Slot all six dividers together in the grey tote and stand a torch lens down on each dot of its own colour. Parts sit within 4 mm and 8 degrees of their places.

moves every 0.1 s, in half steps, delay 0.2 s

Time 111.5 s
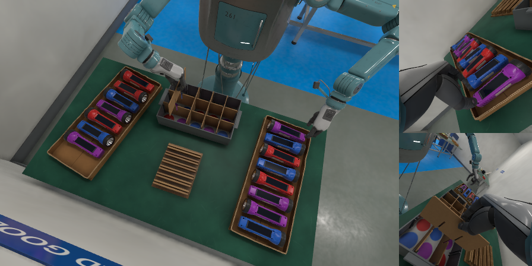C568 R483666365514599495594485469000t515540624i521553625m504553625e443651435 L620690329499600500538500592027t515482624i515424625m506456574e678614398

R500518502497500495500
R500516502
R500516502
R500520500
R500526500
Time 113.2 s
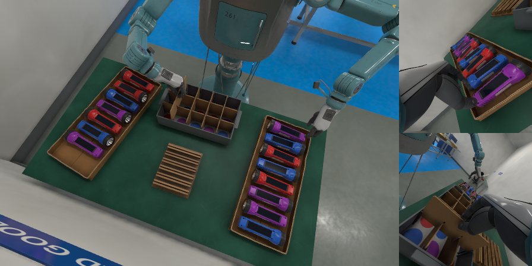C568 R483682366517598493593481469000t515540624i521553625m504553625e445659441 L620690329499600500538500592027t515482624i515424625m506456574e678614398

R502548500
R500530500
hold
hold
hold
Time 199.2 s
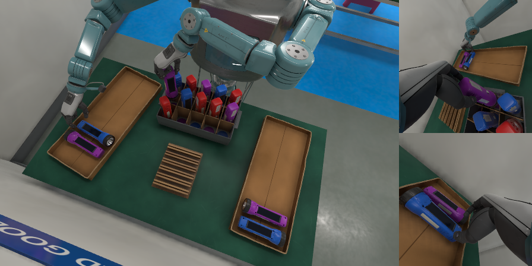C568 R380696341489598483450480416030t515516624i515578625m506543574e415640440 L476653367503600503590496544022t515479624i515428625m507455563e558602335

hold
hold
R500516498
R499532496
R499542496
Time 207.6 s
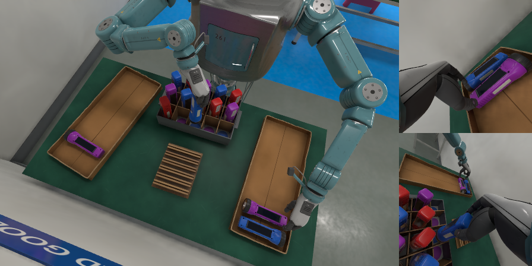C568 R503653342499600503544503410022t515521624i515572625m507545563e431631391 L583696243492598481539521590030t515485624i515423625m506456574e631630333

L493530496
L492542498
L496544499
L498538500
L500532500
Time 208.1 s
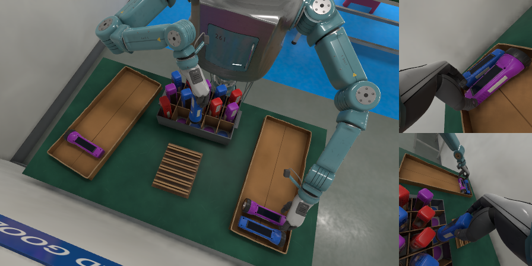C568 R503653342499600503544503410022t515521624i515572625m507545563e431631391 L582703243492598481539521590030t515485624i515423625m506456574e627634332

L500520500
hold
hold
hold
Lt500495500i500505500
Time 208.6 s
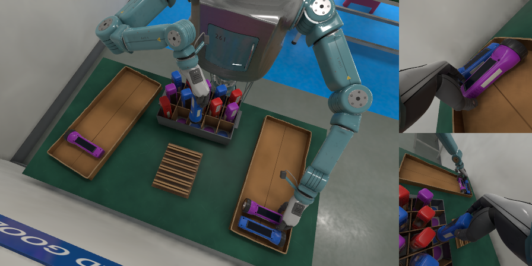C568 R503652342499600503544503410022t515521624i515572625m507545563e431631391 L582708243492598481539521590030t515485624i515423625m506456574e625637332

hold
Lt500495500i500505500
Lt500496500i500501500
Lt500498500i501504500
Lt500497499i501505499m500500497
R500500500 L500486500t500496499i501507499
R498502500502500498500 L500464498504500499500t500495499m500500497
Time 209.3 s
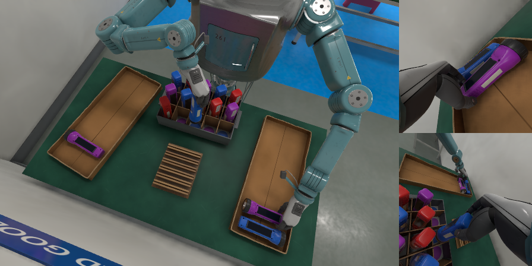C568 R503653342499600503544503410022t515521624i515572625m507545563e431631391 L582708243492598481539521590024t515481624i515427626m507456573e625637332

R498508500503500497500t500515496 L500442498507500497500m500500497
R498518500 L498430500509500498500m500500497e513458495
R500532500500500498500 L498426498509500498500m500500497e509456494
R500546500 L498426498509500496500
R500560502 L492428500511500496500
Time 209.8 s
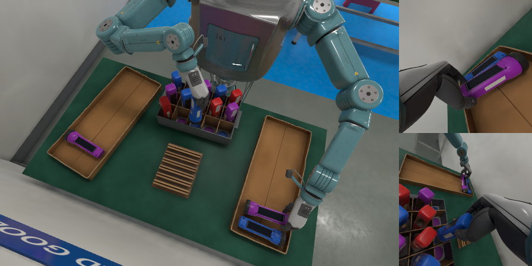C568 R503656342501600504544503410022t514521624i515572625m507545563e431633392 L582693242494599486539515591024t515481624i516428625m507456568e628628331

R500570502 L483430504511500498500
R500568500 L467444511511500498500
R500560500 L449464520512500501500
R500548500 L435480525512500502500
R498534500 L433492527512500502500
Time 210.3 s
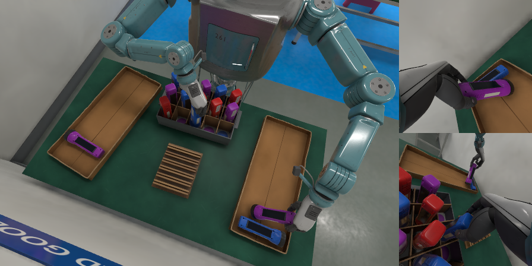C568 R503673342501600504544504410022t514521624i515572625m507545563e431642398 L575678245496600496539505592024t515481624i516428625m507456567e626621329

R500520500 L437500526509500504500e474492488
Rt502516497 L444506523
L462508514503502503500
L484506507t502495500
L498506502
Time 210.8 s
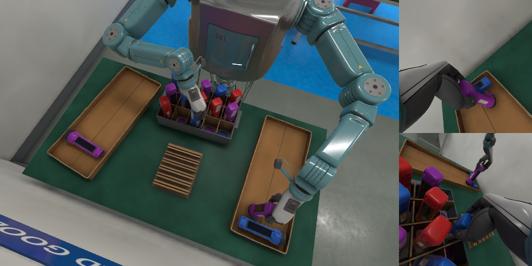C568 R503677342501600503544503410022t514521624i515571625m507545563e431645399 L560677251493600502540501592024t515481624i515428625m507456567e621620327

hold
hold
Rt502512498i502489498 Lt501493499i500506499
Rt501504500i501496500 L500502500t501488498i501511498
R500506500t500499500i500501500 L500478500500502500500t501483497i501515497m500500499
R500502500 L500450502500508500500i502516496m500500498
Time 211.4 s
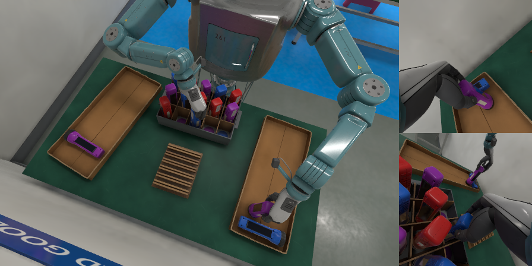C568 R503677342501600503544503410023t515520624i515571625m507545563e431645399 L560677252493600503540500592023t516480624i515428625m507456567e620620327

R500488502t500499500i500502500 L493420513500512500500t501483496i502516496m500500497
R500470502t500499500i500503500 L485412532498516498500
R500450500t500497500i500504500e497470485 L471424557498516498500m500499498
R498440500e496462483 L461444578500516498500
R479440493500506500500 L455454587500516498500
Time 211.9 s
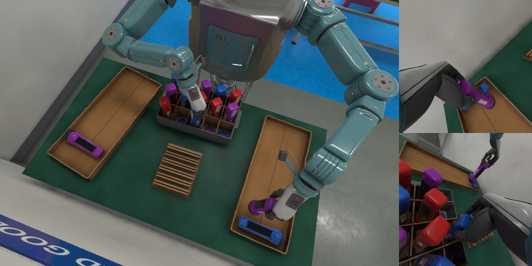C568 R503673342501600504544503410027t515517624i515574625m507545563e430642397 L557661256494600502549501587022t516479624i515429625m507456564e624613328

R456448487500512500500t500501500i500502500m500499505 L453456588500516498500e513474507
R429468479500520500500t500501500i500501500m500499506 L452456590500516498500e509470506
R409490475500524500500m500500506 L452456590500516498500
R400500472500526502500m500500506 L454456590500516498500
R400502472500526502500m500500505 L453456588500516498500
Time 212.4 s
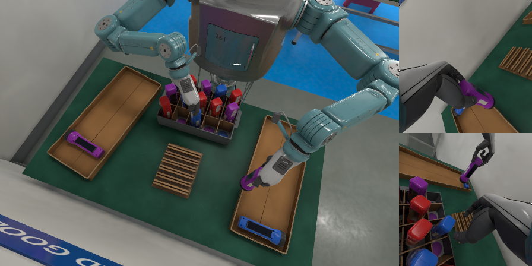C568 R492661339501600504534503406029t515516624i515578625m507543568e425634401 L545648280497600502561500579022t516479624i515429625m507455563e628606329

R401506473498526502500m500500504 L453456588500516498500
R400510471498526502500 L455456588500516498500
R400516471500528502500 L454456590500516498500
R403522473500528502500 L452460590502516498500e466464495
R405530474498526502500 L452464590500516498500
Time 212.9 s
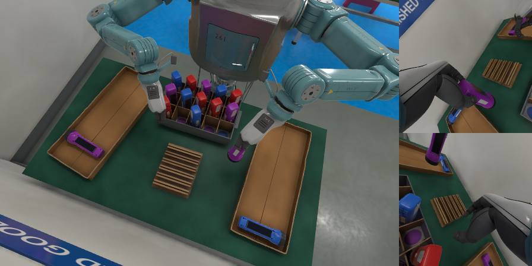C568 R465663331501600503510503401029t515516624i515578625m507544574e419633411 L534637303499600502571500570022t516479624i515429625m507455563e623600328

R405534474498524502500 L452468592500516498500
R407536474500524502500 L451478596500516498500t500484496
R407538474500524502500 L452494592500516500500
R408540472498526502500 L462520572500516500500
R409540475498526502500e501500496 L475542548500514498500
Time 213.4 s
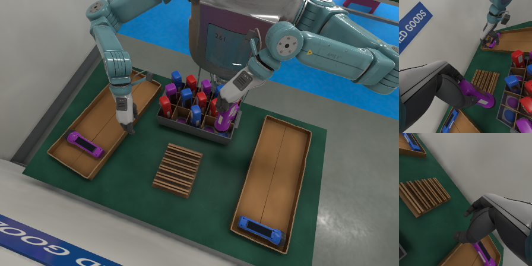C568 R440671324501600502487503401029t515516624i515578625m506544574e418635415 L521629328501600502581498559022t516479624i515429625m507455563e610592327

R410538473500524502500e504502491 L489556524500512498500
R408536472500524502500e510506484 L496558507500510500500
R409538475498526502500 L500560500500510500500
R409540475498526502500 L500558498500508498500
R415550476498522502500 L500556500500508498500e501524496
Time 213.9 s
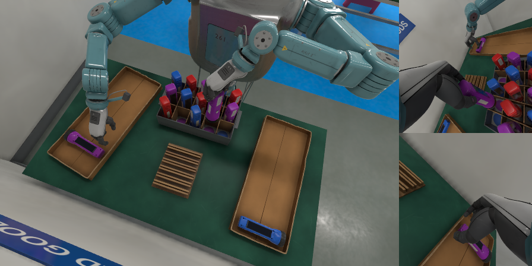C568 R415681317501600502465502406029t515516624i515578625m506544574e419636411 L516641337502600501587498549022t516479624i515429625m507455563e607598325

R429558477498518502500 L498546500500508500500
R454558486500512502500 L500528500
R479550493500506502500
R495530497
R500512498
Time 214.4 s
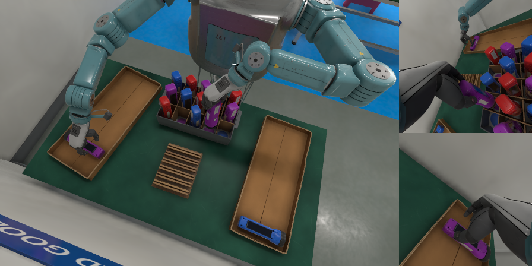C568 R397695312501600501450501413029t515516624i515578625m506544574e425640403 L516653337503600501590497544022t516479624i515429625m507455563e607603324

hold
hold
hold
R500522500500502500500
R500544498
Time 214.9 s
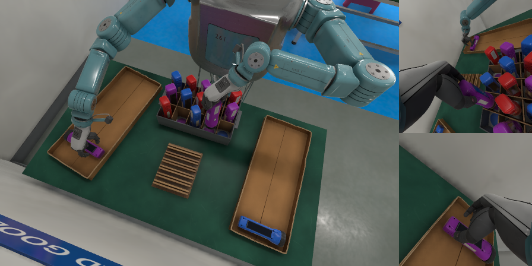C568 R397698312500600500450501414029t515516624i515578625m506544574e426641403 L516652337503600501590497544022t516479624i515429625m507455563e607603324

R500554498
R500546498498500502500 L500500500
R500528500
R500510500
hold
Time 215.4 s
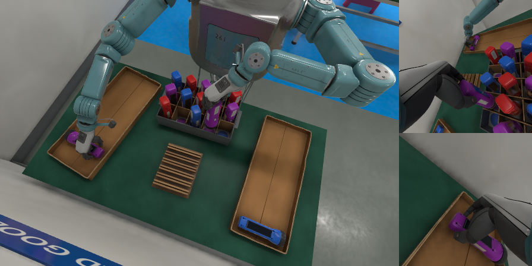C568 R397708312500600500449500414029t515516624i515578625m506544574e429645401 L516652337503600501590497544022t516479624i515429625m507455563e607603324

hold
hold
Rt500505500i500495500
hold
Ri500495500
Rt501500500
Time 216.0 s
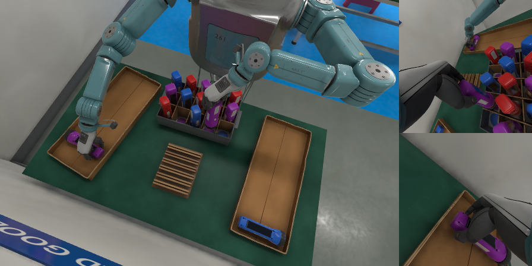C568 R397709312500600500449499414025t515519624i515574626m507544574e429645401 L516653337503600501590497544022t516479624i515429625m507455563e607603324

Rt501502500i501496499m500500499
Rt501504499i501495499m500500497
R500486500t500505499 L500502500
R500462500m500500497 L502504500502500502500
R500440500m500500497 L503512503t500484497i503517496
R500428500m500500497 L502524500
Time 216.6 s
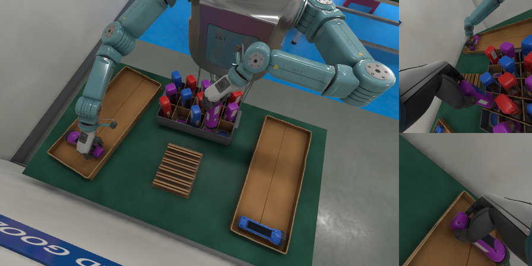C568 R397705312500600500449499414023t515520624i516572625m507544571e428644402 L516653337502600501590497544022t516479624i515429625m507455563e607604324

R500424500502500498500e480464506 L500540500
R500424498 L500554500
R496426501 L502562500
R486430509502498500500 L502566500
R470442518502498502500 L500562500
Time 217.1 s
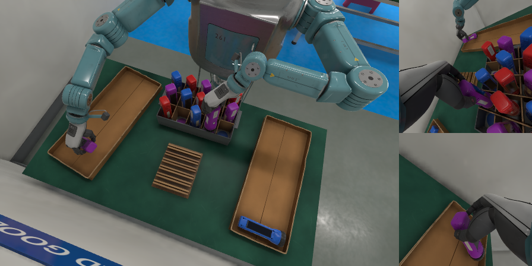C568 R397686312500600500449500414023t515520624i516572625m507544568e423636404 L517664337502600502590498544023t514479624i516429625m507455563e607611323

R451460526501500504500 L500552500
R440478534503500505500 L500540500
R437490538505500505500 L500528500
R441498537503500505500 L500518500
R446506532503500505500
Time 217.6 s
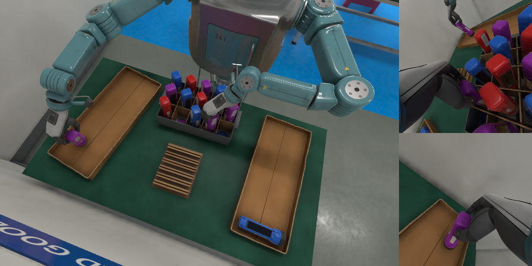C568 R384676319497600503450501414023t515520624i516572625m507544568e420631408 L517677337502600502590498544023t514479624i516429625m507455563e607619324

R460508522 Lt503483496i501516496
R482506508502500502500
hold
hold
Rt501506499i500494499m500500499 Lt502487498i501512498
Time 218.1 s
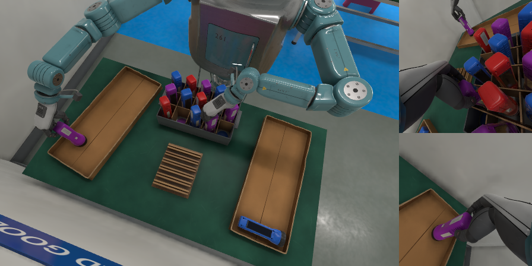C568 R376677324494600504450500414023t515520624i516572625m507544568e419630410 L517677337501600501590498544023t514479624i515429625m507455563e607619324

R500498498t502511498i501490498 L500504502t501496499i501504499
R500474498500496500500t502516497i502485497m500501498 Lt500501500i500499500
R502444498500490498500m500500497 L500500500t500501500i500499500e498494500
R518416504498484498500m500500497 L502486500t500501500i500498500e502484498
R539410508498480498500t501515497m500500497 L502470502t500502500i500498500e502476498
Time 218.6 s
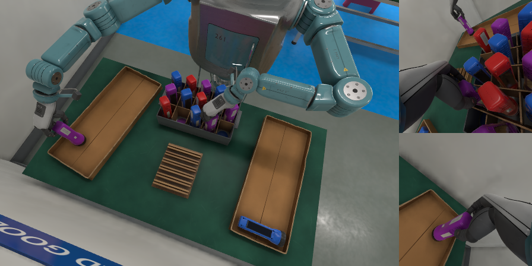C568 R376671324494600504452501412022t516521624i516572625m507544566e418628410 L516677337502600502590498544026t514482624i515428625m507455563e607619324

R566424516500478498500m500501498e480474535 L500450502t500503500i500496500
R588440519501478496500 L501440496i500497500
R600452521501480496500 L509440477500496502500t500501500i500497500m500501504
R602454522499480496500 L516448454497490503500t501500500m500501506
R602454522501480496500 L525474430495484505500m500500506
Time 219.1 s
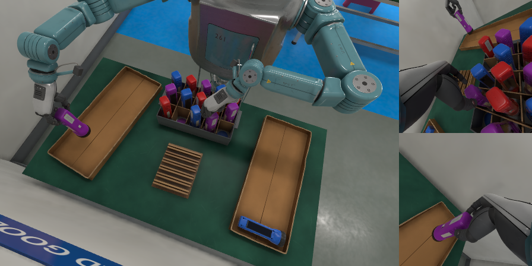C568 R394653328495600503470501405022t516521624i516572625m507545563e414623418 L517665335501600501589499545030t514484624i515423625m507455564e609611324

R602454522501480496500 L531500411493482505500m500500506
R602454520501480496500 L533520403493480505500m500501505
R602454520501480496500 L533528403492480507500m500501504e537516510
R602452520499480496500 L533532405492480507500e533516509
R602454520499480496500e502482488 L535530405492480507500e527518508
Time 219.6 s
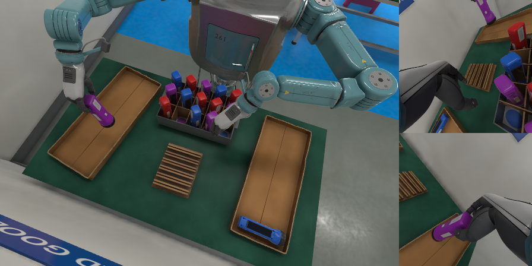C568 R421641333497600502488501401022t516521624i516572625m507545563e412621422 L524665313496600496581505559030t515484624i515423625m507457573e619612326

R602456520501480496500 L535532405492480507500
R604462520501480496500 L533532405492480507500
R606470521501480496500 L532532407492480507500
R606476522501478496500 L533530405492480507500
R608484523501478496500 L535532405493480505500
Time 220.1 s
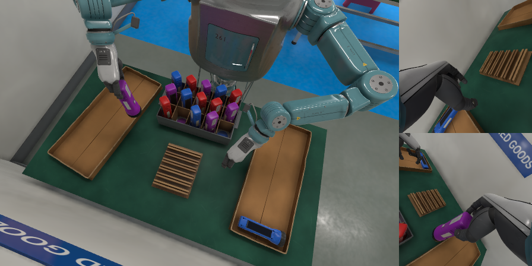C568 R449630339499600501506501400022t516521624i516572625m507545563e414617416 L533673287492599489568514572030t515484624i515423625m507457574e624618328

R610490521501480496500 L532532407493480505500e490516498
R610496521501480496500 L532532407491480506500e484518497
R606502522501480496500 L532532407491480506500e478522495
R588520519501480496500 L532532407492480507500e471524494
R563542513499482496500 L530534406492480507500e462526494
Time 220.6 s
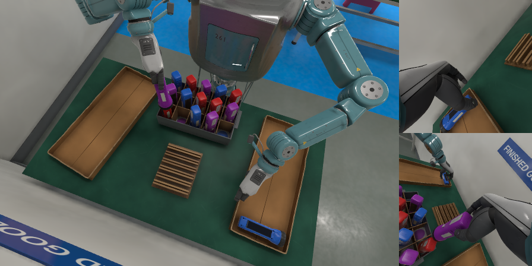C568 R477628345501600501525501403022t516521624i516572625m507545563e419616404 L542682262490598481553522582030t515484624i515423625m507457574e621623327

R531554507499484496500 L527542412492480507500
R510560502500488498500 L524552425493482505500
R500562500500488498500 L517556450495488503500
R500560500500488498500 L505550475
R500556500500490498500 L500530492
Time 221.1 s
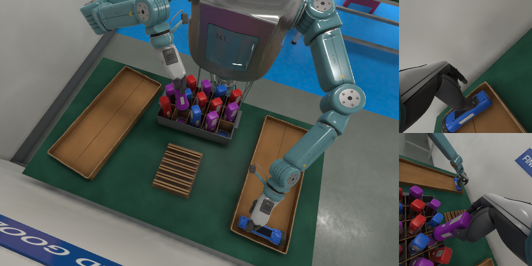C568 R486642347503600501538500407022t516521624i516572625m507545563e420625404 L549694241489596474539528588030t515484624i515422625m507457574e610631326

R498548500500492500500
R498528500
R500510500
L500502500
hold
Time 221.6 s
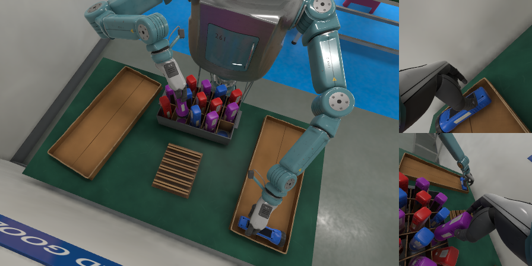C568 R486652347504600502543500410022t516521624i516572625m507545563e419630408 L549697240488596474538529588030t515484624i515422625m507457574e607634327

hold
hold
L498522500
L498544500498500500500
L500554500
L500548500
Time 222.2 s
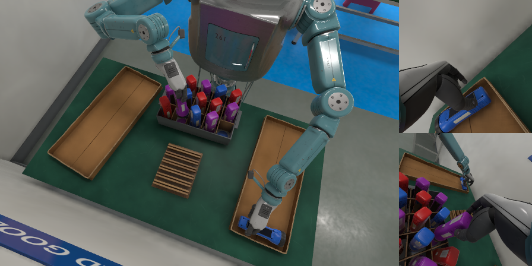C568 R486652347504600502543500410022t516521624i516572625m507545563e419630408 L549701240488596474538529588030t515484624i515422625m507457574e605637327

L500530500
hold
hold
hold
hold
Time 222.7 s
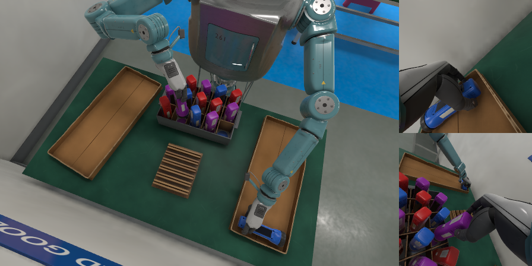C568 R486652347504600502543500410022t516521624i516572625m507545563e419630408 L549709240489596473538529588030t515484624i515422625m507457574e601641328

Lt500500501
L500502500
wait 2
Lt500495500i500505500
hold
Lt500494499i500505500
Lt500498499i500502500
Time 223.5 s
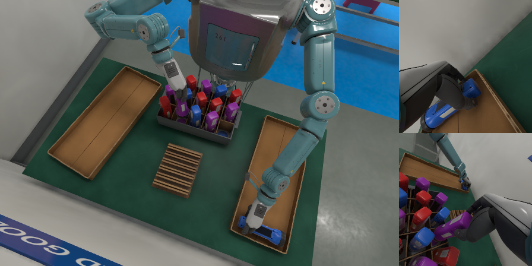C568 R486652347504600502543500410022t516521624i516572625m507545563e419630408 L549709240489596473538529588026t515482625i515425625m507457574e601641328

Lt501495499i501505499m500500498
Lm500500497
L502486502502498500500m500500497
R500500500498500502500 L503464507506498499500m500500497
R500500502497500503500 L506440511509500498500m500500497e536450483
R500500502499500504500 L507428514511500494500
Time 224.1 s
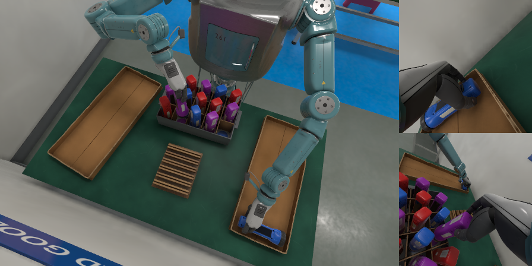C568 R486652346504600502543500410022t516521624i516572625m507545563e419630408 L549707240489596474538528588024t515481624i515427625m507457571e604639328

R500500502499498504500 L509426516513500495500
R500502500497498503500 L506426518513502495500
R502502502497500503500 L512426513513500495500
R502502502499500504500 L519428506514500493500
R500508500 L533440497514500493500
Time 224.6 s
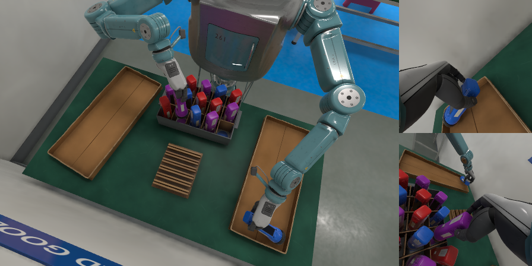C568 R486652347500600500544499410022t516521624i516572625m507545563e419630408 L551688244493599484539517590024t515480624i515427625m507457568e612624325

R500522500500500502500 L553458483512500490500
R500538500 L563476473513500488500
R500552500 L566490469511500488500
R500562500 L564498471506500489500
R500568500e497526522 L559506474502500492500
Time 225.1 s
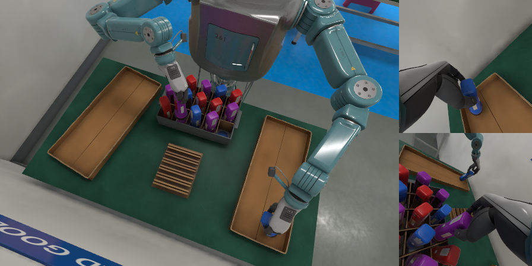C568 R486658347498600499544500410022t516521624i516572625m507545563e420634409 L563677241501600496539503592023t516480624i515427625m507457568e613619325

R500564500 L543510482
R500552500 L520508492
R500540500
R500530498
R500518500
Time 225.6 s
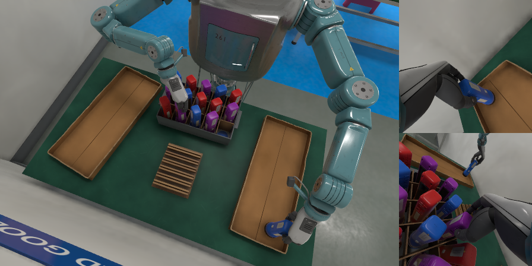C568 R486674347498600499544500410022t516521624i516572625m507545563e420640414 L574677237505600497540500592023t516480624i516427625m507456568e612620324

R500508500 L500506500500500498500
hold
R500506500500500500500
hold
hold
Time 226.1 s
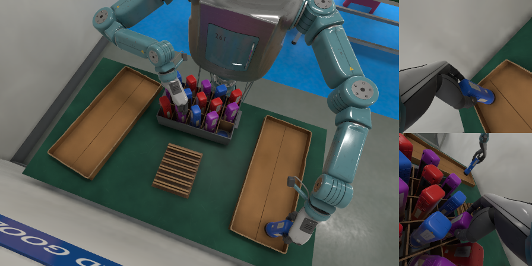C568 R486677347498600499544500410022t516521624i516572625m507545563e420641414 L574677237506600497540500592023t516480624i516427625m507456568e612620324

R498504498t502511498i501489498 Lt499494499i500505499
Rt501504499i500496499 L498502500t500489498i501510498m500499499
R500502498t500499500i500501500 L498480500500504498500t500484497i501515497m500499498
R500498500 L498452502502508500500m500500497e504472499
R500486500t499499500i500502500 L493424513502510500500m500500497e518458502
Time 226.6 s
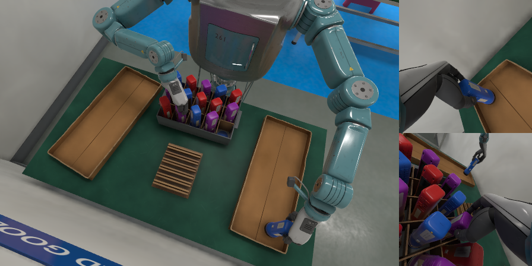C568 R486677347498600499544500410024t516520624i516572625m507545563e420641414 L574675237507600498541499591022t515479624i515428625m507456567e612619324

R500470502t500498500i500502500 L486412530504514501500i502515497m500500497e531454509
R502454500t500497500i500503500 L476426556504516501500t501485497m500499498
R498446502 L467446577504516501500
R482440508500504500500 L461458588504514501500
R461440518500510500500i500501500m500499505 L458458589504514501500
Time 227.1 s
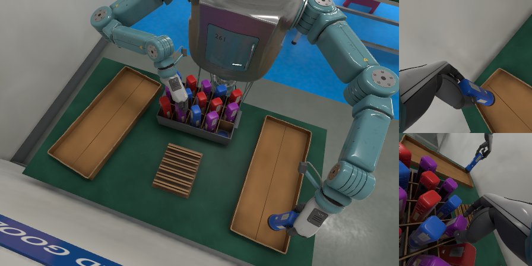C568 R486668347498600499544500410029t516517624i516576625m507545563e419637412 L569657247506600499552498586022t515479624i515428625m507455563e622609327

R435458529500518500500m500498507 L458458591506514501500
R414478537500522500500m500498507 L458460591506514501500
R405488543502524500500i499501500m500500506 L458460589505514503500e522478513
R405488543502524498500m500501504 L458460589503516503500e518478512
R405488543500526498500m500501503 L460460590504516501500e510480508
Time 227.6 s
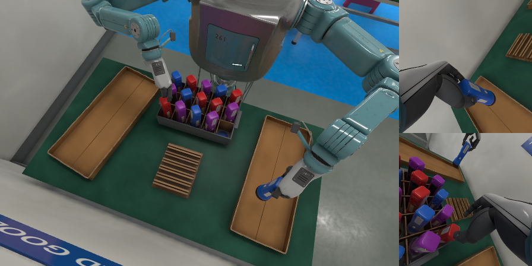C568 R468658355498600499529500404029t516516624i516577625m507543571e412628429 L559646271505600502562496578022t515479624i515428625m507455563e631604331

R405490543500526500500 L458460589506514501500e503480505
R405490543500524500500 L458460589506514501500e501476504
R405488541500524500500 L458458589506514501500e496478501
R405488541500526500500 L460460590504514501500e488478499
R410490540502524500500 L458466591504516501500e486476499
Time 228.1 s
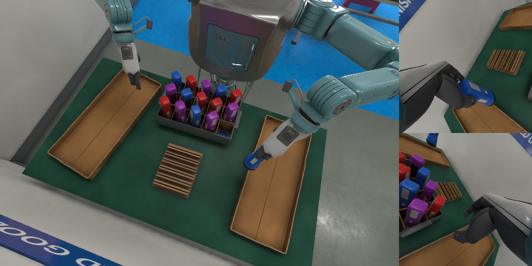C568 R443655366499600499507499400030t516516624i515578625m507544574e411615457 L548636295504600505572494569022t515479624i515428625m507455563e632598333

R425492535502520500500 L458470591506516501500e482480496
R444494525500514500500 L458476593506514501500e477478495
R468496514500508500500 L458488593506514501500
L460500590504516501500
L469524567504514501500
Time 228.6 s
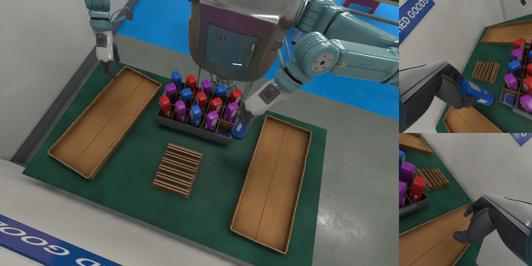C568 R426653374499600500491500400030t516516624i515578625m507544574e416605470 L537629320504600507581492558022t515479624i515428625m507455563e627592332

L481546541504512501500
L492558519504510501500
L499558506504510501500
L500556500504508501500
L500556498502508500500e507524497
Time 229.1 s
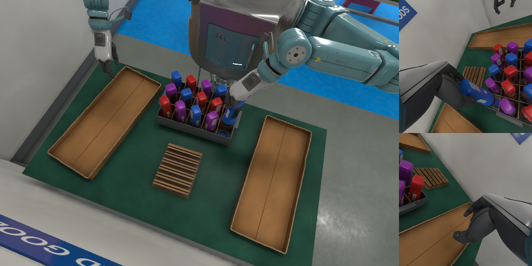C568 R426653374499600500490500400030t516516624i515578625m507544574e416605470 L533640331505599510587491549022t515479624i515428625m507455563e624597329

L500554498502508500500
L500546498502506502500
L502526500
L502508500
L500500500
